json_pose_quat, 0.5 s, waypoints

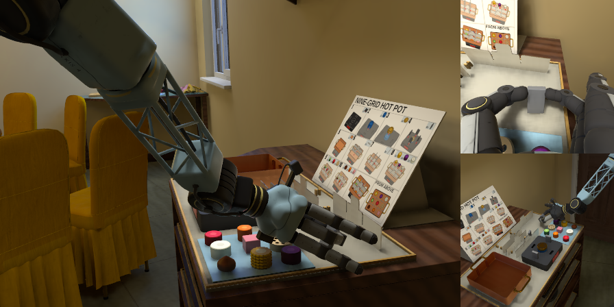R 793 -314 53, 87 -13 -47, -15 -99 1, 29, tips 0 -28 157, 30 105 172, 0 24 160, -30 105 172. Camera 254 -1009 424, 40 89 -23, 90 -42 -4
{"arm": {"position": [0.793, -0.314, 0.053], "rotation": [0.042, 0.855, -0.061, 0.513], "gripper": 0.029, "thumb": [0.000, -0.028, 0.157], "index": [0.030, 0.105, 0.172], "middle": [0.000, 0.024, 0.160], "ring": [-0.030, 0.105, 0.172]}}

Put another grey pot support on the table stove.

{"arm": {"position": [0.787, -0.313, 0.053], "rotation": [0.042, 0.856, -0.060, 0.512], "gripper": 0.014, "thumb": [0.000, -0.023, 0.155], "index": [0.030, 0.109, 0.169], "middle": [0.000, 0.014, 0.156], "ring": [-0.030, 0.109, 0.169]}}
